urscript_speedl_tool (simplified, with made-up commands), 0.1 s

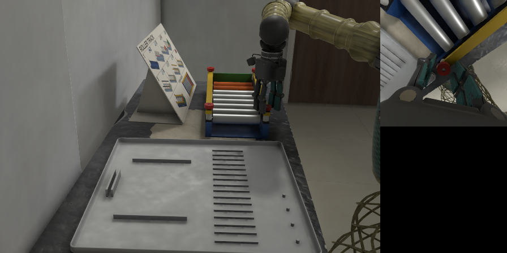R 244 465 1201, 0 100 0, 88 0 47, 45. Base. Camera 1335, 0 41 91, 100 -1 0

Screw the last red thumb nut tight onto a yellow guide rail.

speedl(in_tool([0.003, -0.001, -0.021, 0.00, 0.00, 0.00]), a=5)
rq_move(154)
set_base([0.000, 0.000, 0.00])
